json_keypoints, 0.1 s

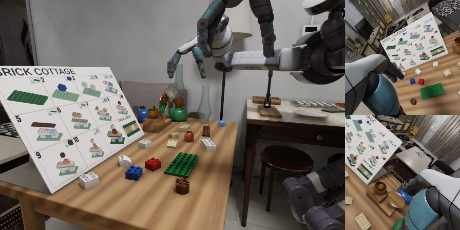R 683 -116 998, 0 0 -100, 100 0 0, 119, tips 21 -14 152, 30 130 154, 6 130 155. L 573 334 1067, 0 0 -100, -100 0 0, 108, tips 22 7 153, 34 -119 155, 9 -123 154. Camera 673 792 1024, 8 -97 -23, -100 -8 1
{"right": {"points": [683.5, -115.6, 1118.4, 614.0, -115.6, 998.5, 753.0, -115.7, 998.4], "thumb": [21.2, -13.5, 151.9], "index": [30.0, 129.5, 153.6], "middle": [5.7, 130.2, 154.5]}, "left": {"points": [572.8, 334.3, 1186.6, 508.7, 334.0, 1066.8, 636.4, 334.0, 1066.5], "thumb": [21.8, 6.9, 153.2], "index": [33.7, -118.9, 154.8], "middle": [8.8, -123.4, 154.4]}}

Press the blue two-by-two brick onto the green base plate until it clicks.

{"right": {"points": [684.0, -115.7, 1118.1, 614.4, -115.7, 998.1, 753.4, -115.7, 998.0]}, "left": {"points": [613.4, 333.9, 1165.6, 558.5, 334.1, 1045.6, 668.5, 333.2, 1045.7], "thumb": [21.8, -3.1, 153.2], "index": [33.7, -108.9, 154.8], "middle": [8.8, -112.5, 154.4]}}
